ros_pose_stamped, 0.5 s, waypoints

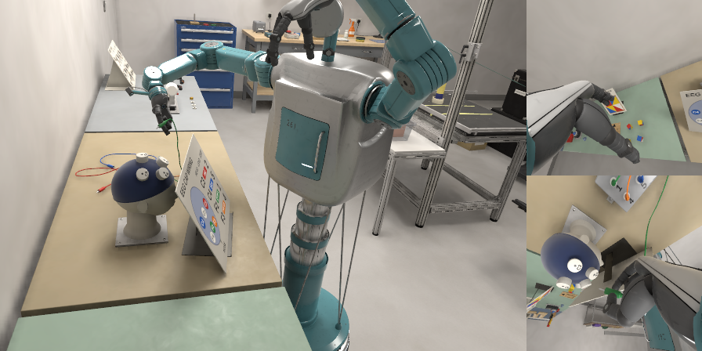R 411 -353 320, 46 89 -1, -34 17 -92, 1, tips 18 34 106, 19 56 107, 6 45 63. L 428 194 646, 0 0 -100, -100 0 0, 96, tips 15 12 123, 21 -106 124, 4 -106 125. Base. Camera 1063 769 793, -64 -63 -45, -73 68 8
right_pose: {position: {x: 0.4113, y: -0.3533, z: 0.3197}, orientation: {x: -0.643, y: 0.302, z: -0.031, w: 0.703}}
right_gripper: {position: 0.0010}
right_thumb: {thumb_x: 0.0179, thumb_y: 0.0344, thumb_z: 0.1058}
right_index: {index_x: 0.0186, index_y: 0.0563, index_z: 0.1074}
right_middle: {middle_x: 0.0065, middle_y: 0.0446, middle_z: 0.0626}
left_pose: {position: {x: 0.4284, y: 0.1939, z: 0.6463}, orientation: {x: 0.707, y: -0.707, z: 0.001, w: 0.001}}
left_gripper: {position: 0.0960}
left_thumb: {thumb_x: 0.0152, thumb_y: 0.0120, thumb_z: 0.1231}
left_index: {index_x: 0.0212, index_y: -0.1057, index_z: 0.1242}
left_middle: {middle_x: 0.0041, middle_y: -0.1062, middle_z: 0.1253}
base: {forward: 0.0000, left: 0.0000, turn_left: 0.000}

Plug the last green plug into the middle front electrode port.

right_pose: {position: {x: 0.4321, y: -0.3138, z: 0.3386}, orientation: {x: -0.701, y: 0.351, z: 0.093, w: 0.613}}
right_gripper: {position: 0.0001}
right_thumb: {thumb_x: 0.0189, thumb_y: 0.0374, thumb_z: 0.1050}
right_index: {index_x: 0.0196, index_y: 0.0510, index_z: 0.1048}
right_middle: {middle_x: 0.0065, middle_y: 0.0456, middle_z: 0.0626}
left_pose: {position: {x: 0.4285, y: 0.1939, z: 0.6463}, orientation: {x: 0.707, y: -0.707, z: 0.001, w: 0.001}}
base: {forward: -0.0002, left: -0.0001, turn_left: 0.000}
